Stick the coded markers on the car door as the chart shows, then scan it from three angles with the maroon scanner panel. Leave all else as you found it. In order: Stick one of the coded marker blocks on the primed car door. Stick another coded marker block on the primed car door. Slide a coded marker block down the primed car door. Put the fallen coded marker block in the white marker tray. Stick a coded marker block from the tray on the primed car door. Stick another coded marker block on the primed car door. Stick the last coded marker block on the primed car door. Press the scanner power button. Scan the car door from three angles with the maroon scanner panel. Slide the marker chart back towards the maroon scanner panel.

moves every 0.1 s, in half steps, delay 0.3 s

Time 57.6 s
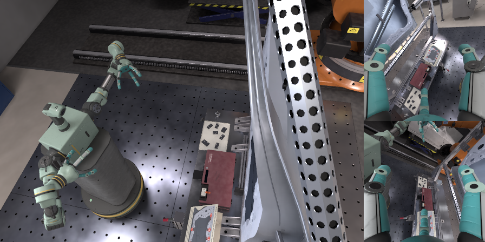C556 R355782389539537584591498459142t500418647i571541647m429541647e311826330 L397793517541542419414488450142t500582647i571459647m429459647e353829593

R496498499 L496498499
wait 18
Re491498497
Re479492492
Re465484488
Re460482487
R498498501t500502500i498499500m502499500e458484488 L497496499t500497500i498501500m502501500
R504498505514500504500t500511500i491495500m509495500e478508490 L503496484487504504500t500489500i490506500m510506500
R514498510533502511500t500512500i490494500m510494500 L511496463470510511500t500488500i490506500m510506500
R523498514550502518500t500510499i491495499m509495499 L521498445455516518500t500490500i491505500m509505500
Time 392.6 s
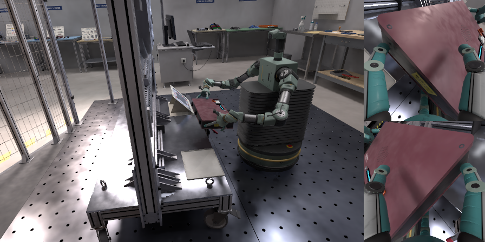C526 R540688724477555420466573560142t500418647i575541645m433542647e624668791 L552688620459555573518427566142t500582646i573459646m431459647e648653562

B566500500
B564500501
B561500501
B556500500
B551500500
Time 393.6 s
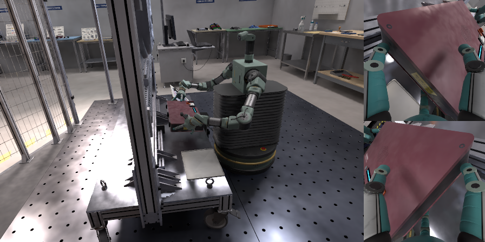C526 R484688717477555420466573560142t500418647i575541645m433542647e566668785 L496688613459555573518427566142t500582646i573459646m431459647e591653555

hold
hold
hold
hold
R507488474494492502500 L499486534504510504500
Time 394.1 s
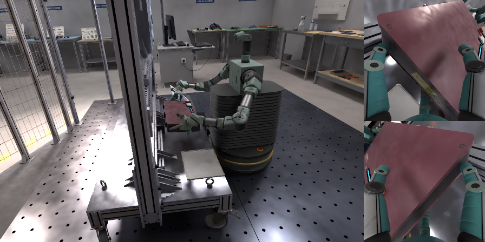C526 R479688717477555420466573560142t500418647i575541645m434542647e559668784 L491688612459555573518427566142t500582646i573459646m431459647e584653554

R511496478494492508500 L505496538504510510500
R515514482494492516500 L509514542501510518500
R518530487491492524500 L513530546501510526500
R522548491491490532500 L514548550501512534500
R524558495491490534500 L516556555501512536500
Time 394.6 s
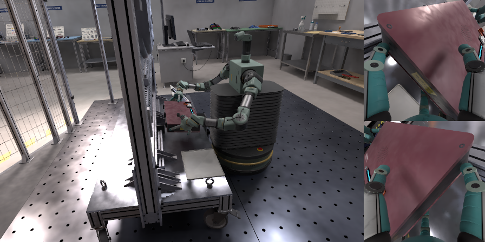C526 R479691718474554420463571559142t500418647i575540645m434542647e562670784 L491691613457554572521428566142t500582646i573459646m431459647e586655555

R518540491493490526500 L512540550501512528500
R513518482494490516500 L509518542
R509512472496488510500 L503512538500512512500
R511524464500486508500e491520462 L505526538498514510500
R513538458506486512500e493524458 L507540544492516512500
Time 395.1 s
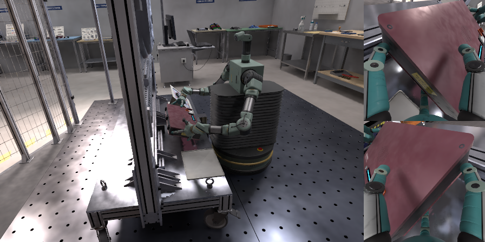C526 R482703722465545418450564558142t500418647i575540645m433542647e573680781 L494703617447546571535435568142t500582646i573460646m431459647e594667560

R515540452510484514500e495524458 L506540550486518514500
R514532450515482518500e491516464 L504530554480520515500
R512524450521478521500 L502522554474524515500
R507516456529474521500 L500516550468530513500
R505510460535468517500 L499512542462534511500
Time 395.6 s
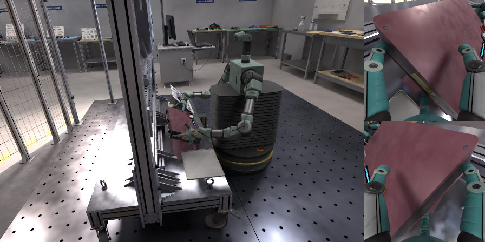C526 R483713721461546420444557560142t500418647i575547644m433541647e577685776 L495713618444547568540443572142t500582646i573454645m431460647e596672564

R503502468538464507500 L497504532460538499500
R499498476536464495500 L497498526464536487500
R495498476531470477500 L493498526475530469500
R495506468523478459500 L491504532485524456500
R491510462518484445500 L485510538496518444500
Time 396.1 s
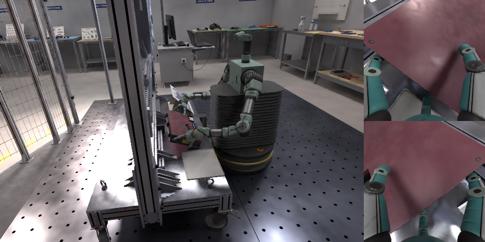C526 R484719720463558427435540565142t500418647i564563642m433532649e576685775 L495719618448559562548460578142t500582646i563437642m429469648e594672564

R491512458514488438500 L483512541500514438500
R489510458512490440500 L481508543502512440500
R487506456510490446500 L479504545502512446500
R489504458509492456500 L481502543503510456500
R491502458507492464500 L483498543503510466500
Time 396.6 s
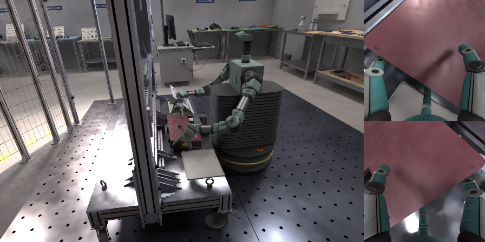C526 R481725721488577437450550571141t500418647i558560645m438530650e560676774 L493725617475578558532450581142t500582646i559439644m432471649e578664567

R499504460503492478500 L491500542505512480500
R503506462496490486500
L499504540508514494500
hold
hold
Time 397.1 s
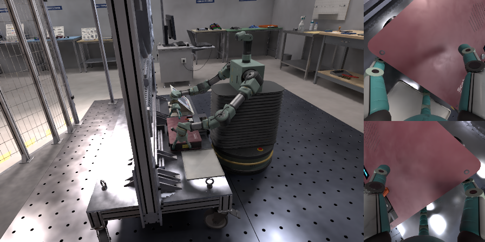C526 R479726720507583445467554577139t500418647i557558645m439532650e544666764 L490726618495583555514446583142t500582646i557440645m431468649e561658578

hold
R505504474492498490500i501480505m504494501 L501504528510504492500i499523507m503504501
R500506486496508486500i501500500m500501500 L500504516506492488500i501500500m501500500
R498504500498518486500i500501500 L500504500504484486500t500501500i500499500m500500501
R496502516502522488500 L503502482500478488500m501503501
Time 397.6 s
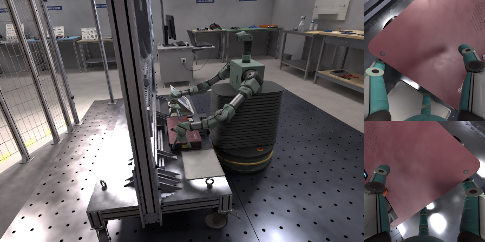C526 R479727720507584446467553578139t500418647i557557646m439532650e543666763 L490727618495584554514447584142t500582646i556441645m430468648e561658578

R495492530504526494500 L505492470498476492500i499500500
R495480532506526498500m501496501 L505478468496474498500
R497456526504520504500i502498500m498500500 L503456476496482502500
R499436518500512508500i506493501m495504499 L503436482498488508500i506507501m500496499
R504412510494504516500i510489501m494506498e526496551 L504410490502494516500i510512501m499494499
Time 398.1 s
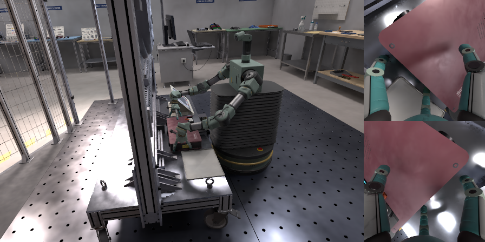C526 R477727722504585447482553583140t500418647i557557646m438534650e543666764 L490727615493585552498447585142t500583646i556440645m430467648e561658577

R508394506489500522500m494506497e532494557 L508392494505498524500i509510501m499493499
R510382506485498530500i506493500e536494559 L510382496507502532500i508509500m499495499
R510380506485498532500i505495500e536490559 L510380496509504534500i506507500
R508384506483498533500i503496500m498501499e534492551 L508384498509504536500
R506394504483496531500 L508394498509504534500i502503500
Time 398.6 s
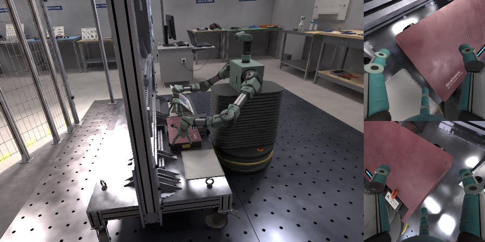C526 R477710725491583445482553583142t500418647i567546647m431540648e551665778 L490710612479583552498447585142t500583646i567453647m429461647e570652563

R504424502487498524500i501499500 L506426498505502526500t500499500
L504458498
hold
Ri500499500
hold
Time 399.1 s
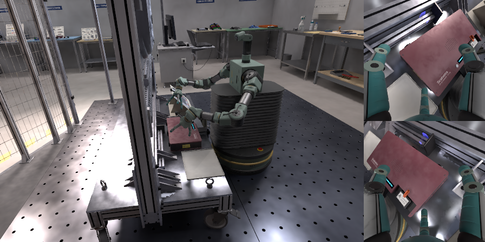C526 R478691726476574437470556577142t500417647i571542647m429540647e557663786 L491691611463574556512444582142t500582646i571459647m429460647e579647554

hold
R504500510516498502500t500509500i493496500m507496500
R507504518532498505500t500513500i490494500m510494500
R509504526546496505500i491495499m510495499
R509506528548498505500t500508499i492495499m509495499
R509506528550496506500t500506500i491495500m510495500
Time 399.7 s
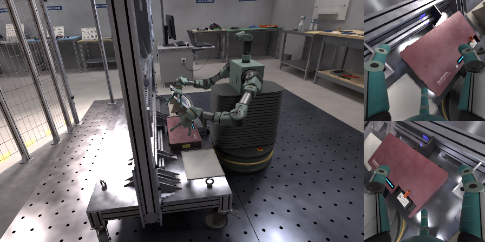C526 R478691726476574437470555577142t500420647i569540647m431539647e557663786 L491690611463574556512444582142t500582646i571459647m429460647e579647554

R509508528550496508500t500505500i490494500m511494500
R509508528550496508500t500506500i490494500m511494500e480486491
R509508528548498505500t500507500i490495500m510494500e480490487
R509506526548498505500t500508500i490495500m511494500
R509508526550498506500t500508500i490494498m511494496
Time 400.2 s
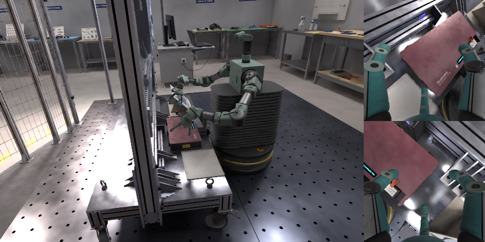C526 R479693733473590465466525590108t500435647i553530647m448530647e554657789 L491691611463574556512444582142t500582646i571459647m429460647e579647554

R509508526550496508500t500509500i490494494m510494492
R509510528550498508500t500509500i490494490m506497494
R509510528548498505500t500509499i495497494m504498494
R509510528550498506500t500512493i496498494m503498495
R509510526550496506500t500512490
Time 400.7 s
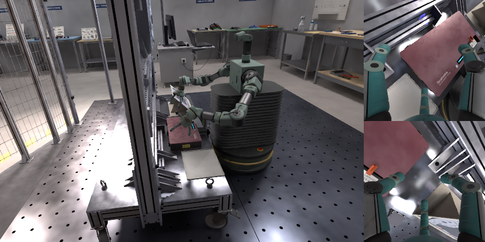C526 R481696739470595497463491593075t500447647i537521644m465520643e550655787 L491691611463574556512444582142t500582646i571459647m429460647e579647554

R509510526550496506500t500508495i498499499m502499499
R509510526548496505500t500503501i493496497m506496497
R509512528548498505500t500499500i500500499m500500499
R509512528550498508500t500501496i501500500m499500500
R511512528550498508500t500503497i497498499m503498499
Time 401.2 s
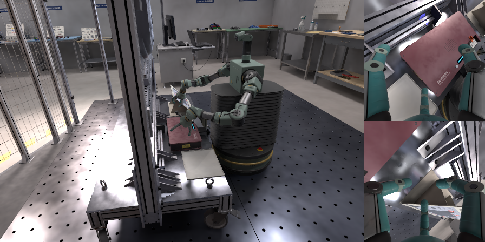C526 R482698746465589529462458583053t500465638i530517636m471517635e547655783 L491691611463574556512444582142t500582646i571459647m429460647e579647554

R511512528550496508500t500500499i501501501m498501501
R511512528548496505500t500500498i502501500
R509514528550498506500m497502501e513544468
R509514528550498506500e523556465
R509514528550498508500e531562463
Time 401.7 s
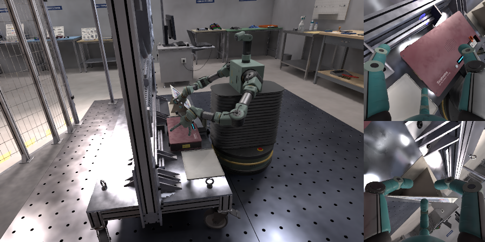C526 R484701753461572557464431562047t500466637i526515634m473515634e546658778 L491691611463574556512444582142t500582646i571459647m429460647e579647554

R507510530548496507500e531552471
R505510534540498505500e524534485
R503508536528498503500e516516498
R501506542516500502500e510502514
R497504544e507494522
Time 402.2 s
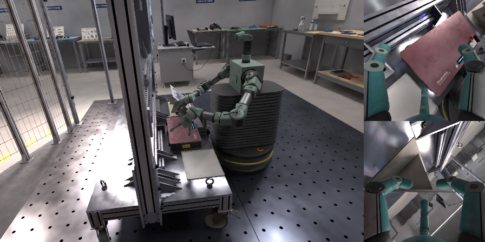C526 R485703759457546577466412534052t500466635i530517635m471517635e550669772 L491691611463574556512444582142t500582646i571459647m429460647e579647554

R495504546e507490526
R493502542e507490524
R495500530e506494516
hold
hold
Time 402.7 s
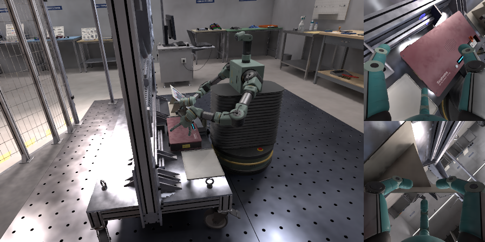C526 R485705768456535582467408522052t500466635i530517635m471517635e553670774 L491691611463574556512444582142t500582646i571459647m429460647e579647554

hold
hold
R500498514t500502499i499500500m501499500e504496508
R497498530500498502500t500504498i495497498m504497498e510496516
R497498542i497498498m503498497e515496522
R499498544t500501500i498499499m502499499e517496525
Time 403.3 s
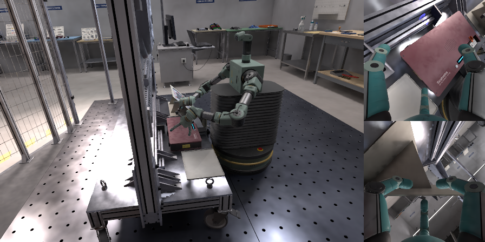C526 R484705771456535582467408522052t500466635i530517635m471517635e554670776 L491691611463574556512444582142t500582646i571459647m429460647e579647554

R499496536t500505497i494496496m506497496e511496520
R501496530t500499500i498499499m501499499e505492518
R501496518t500501500i495497498m505497498
Rt500499501i502502501m498501501
hold
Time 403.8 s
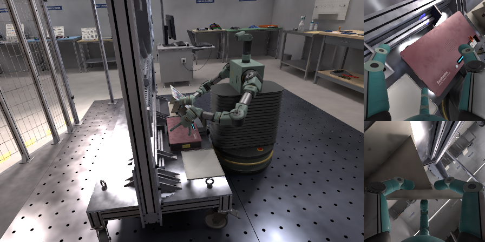C526 R483705779455535582468408521039t500472632i524513631m476514632e557669781 L491691611463574556512444582142t500582646i571459647m429460647e579647554

hold
Rm499501501
hold
Rt500506500i497498500m504498500
hold
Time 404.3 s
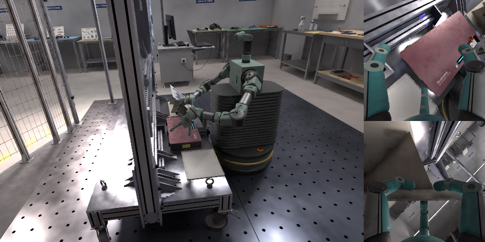C526 R483705781455535582468408521042t500471633i525515632m475514632e558668782 L491691611463574556512444582142t500582646i571459647m429460647e579647554

Ri496498501m504498500
Rt500503500i496498500m504498500
Ri496497500m504498500
Rt500503500i496497500m504498500
Rt500503500i496497500m504498500
Rt500503500i496498500m504498500
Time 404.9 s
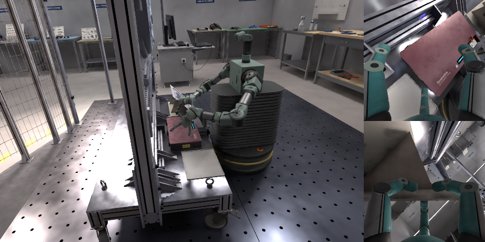C526 R483705781455535582468408521031t500477633i521512633m479512632e558668782 L491691611463574556512444582142t500582646i571459647m429460647e579647554

Rt500504500i496498500m504497500
Rt500504500i496498500m504497500
Rt500504500i496498500m499500500
Rt500504500i496498500
Rt500504500i496497500
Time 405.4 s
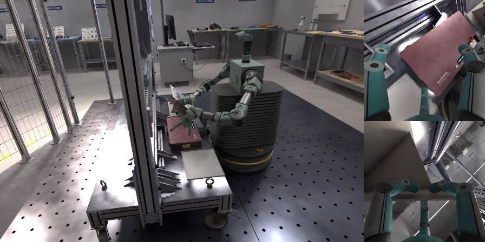C526 R483705781455535582468408521019t500482633i514508632m485509633e558668782 L491691611463574556512444582142t500582646i571459647m429460647e579647554

Rt500505500i496497500
Rt500505500i496497500
Rt500505500i495498500
Rt500505500i495498500
Rt500501499i499499499m501499499
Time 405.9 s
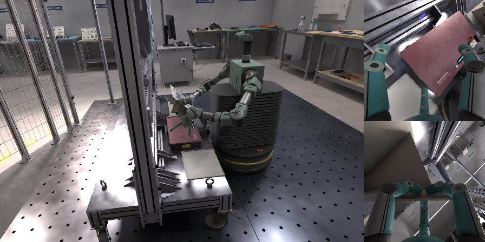C526 R483705781455535582468408521011t500488633i509505633m484509633e558668782 L491691611463574556512444582142t500582646i571459647m429460647e579647554

Rt500502498i497497497m505498498
Rt500504499i498498499m503499500
Rt500502499i498498498m501500499
Rt500504497i495496496m504498497
hold
Rt500504497i494496496m505497498
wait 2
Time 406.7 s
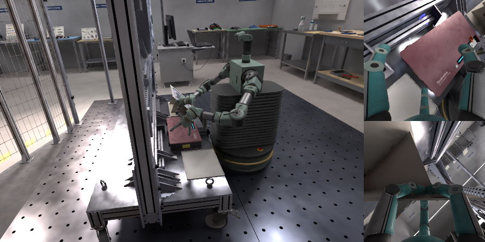C526 R484705781455535582468408521004t500493633i505504633m485508632e558668782 L491691611463574556512444582142t500582646i571459647m429460647e579647554

R502496498
R504494494
R506494484
R507494478
R505496482500500500500e503516482
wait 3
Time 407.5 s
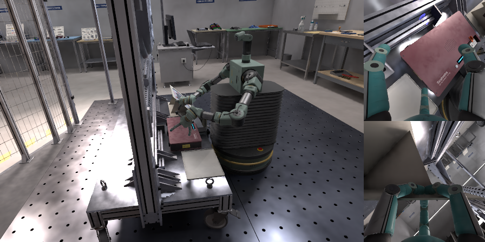C526 R484704778455535582468408522004t500493633i506504633m486508632e558669781 L491691611463574556512444582142t500582646i571459647m429460647e579647554

hold
R502496500 B500504500
B500516500
B500532500
B501547500
B501556500
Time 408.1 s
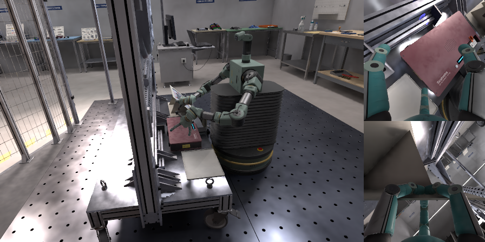C526 R484705777455535582468408522004t500493633i506504633m486508632e558671779 L491691611463574556512444582142t500582646i571459647m429460647e579647554

Rt500504497 B501558500
B500553500
B500541500
B500525500
hold
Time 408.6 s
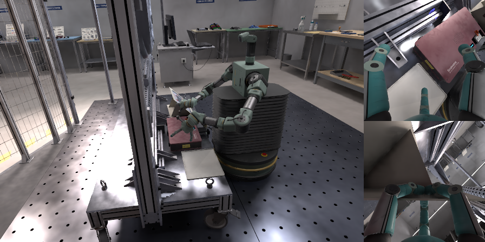C526 R487704752455535582468408521004t500493633i506504633m486508632e561671752 L494691586463574556512444582142t500582646i571459647m429460647e582647527

hold
hold
hold
hold
hold
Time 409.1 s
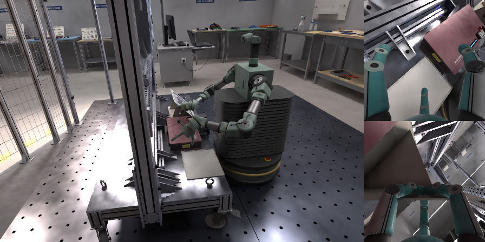C526 R488704744455535582468408521004t500493633i506504633m486508632e562671746 L495691578463574556512444582142t500582646i571459647m429460647e583647520

hold
hold
R500498500t500502499i496497497m503499499
R500500500t500491503i507504502m495503503
Rt500476506i521512505m486509506
Rt500474506i526515506m482511507
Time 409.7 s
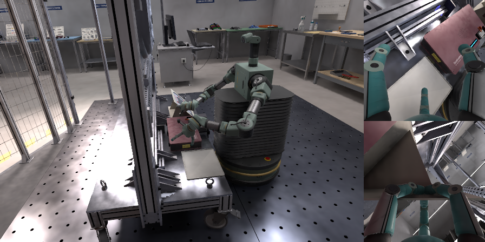C526 R488704744455535582468408521004t500493633i506504633m486508632e562671746 L495691578463574556512444582142t500582646i571459647m429460647e583647520

Rt500480502
hold
hold
Rt500499500
R500498492
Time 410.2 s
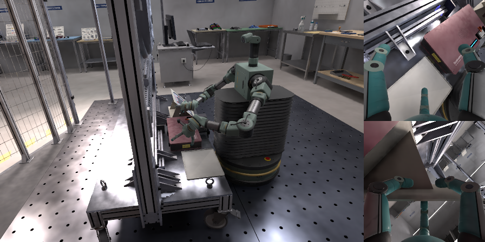C526 R488705744455535582468408521054t500465639i530518640m469518639e562671746 L495691578463574556512444582142t500582646i571459647m429460647e583647520

R502498484e501514482
R503498472t500499501e505526470
R505496464e509534460
R507488456e511538454
R511478452e515540452
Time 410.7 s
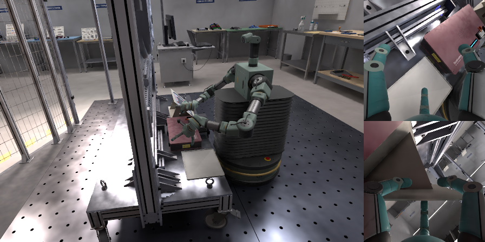C526 R488705742455535582468408521059t500463639i532519640m467519640e562671745 L495691578463574556512444582142t500582646i571459647m429460647e583647520

R514460450500492500500e517534465
R516444450500482500500e516520486
R515422452502468500500e511496520
R515408452502456500500e505474548
R511398452500448502500e496456566
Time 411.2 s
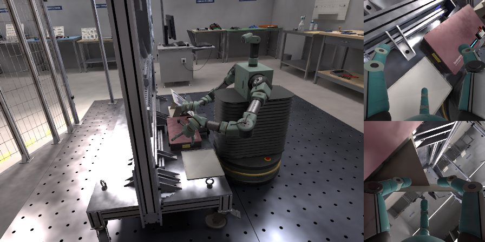C526 R489701733453535581467408521059t500462639i532519640m467519640e565679737 L495691578463574556512444582142t500582646i571459647m429460647e583647520

R507398452500444502500e488442572
R506406450500442500500
R502412450500442500500
R500418448500442500500
R498422450500446500500e478414561
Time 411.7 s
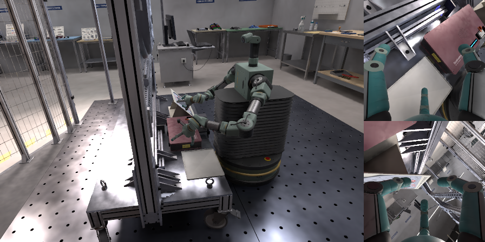C526 R491682722429535561463408509059t500462639i532519640m467519640e566675745 L495691578463574556512444582142t500582646i571459647m429460647e583647521

R499444464500462500500
hold
R502490494500492500500
hold
hold
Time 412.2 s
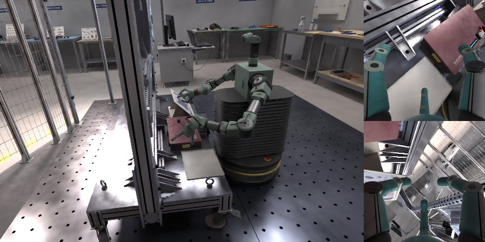C526 R490667712412535532461408495059t500462639i532519640m467519640e562659758 L495690578463574556512444582142t500582646i571459647m429460647e583647521

hold
hold
hold
hold
hold
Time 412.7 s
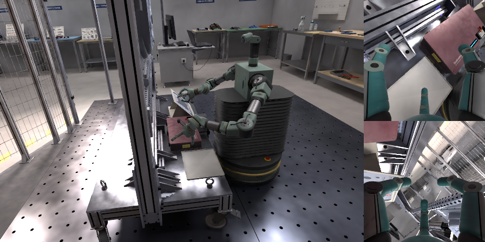C526 R490667711411535530462408494059t500462639i532519640m467519640e562657760 L495691578463574556512444582142t500582646i571459647m429460647e583647521

hold
hold
hold
hold
hold
